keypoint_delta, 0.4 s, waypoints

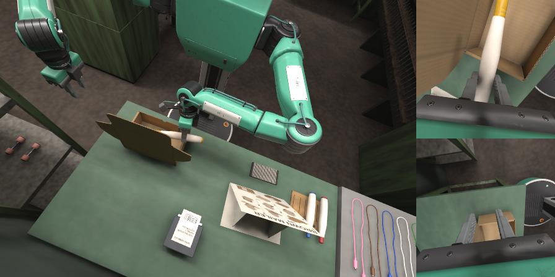R -376 583 444, -1 100 0, 31 0 95, 38. L 9 706 348, -4 95 -32, 13 33 94, 28. Base. Camera 864, 14 89 43, 99 -15 0

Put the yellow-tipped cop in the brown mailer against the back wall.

R500499500500500499500500500 L402529515486496485474495498 B500500500
